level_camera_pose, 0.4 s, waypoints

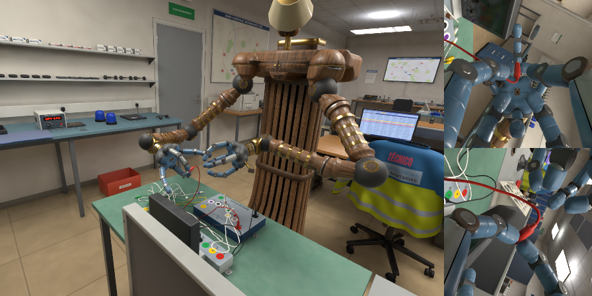R -114 386 870, 78 25 -58, -8 -88 -48, 4, tips 0 -12 163, 115 0 177, -1 12 163, -116 0 177. L -37 364 896, -88 28 -38, 28 -34 -90, 38, tips 0 29 179, 29 0 179, 0 -28 179, -29 0 179. Base. Camera 661, 2 30 95, 100 -5 0
R472597467578525442492412452004t500500500i500500500m500500500r500500500 L491591474412528462528466410038t500500500i500500500m500500500r500500500 B500500500

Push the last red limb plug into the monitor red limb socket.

R472597467578525442492412452000t500514488m501477479 L485590476407524470521468408038
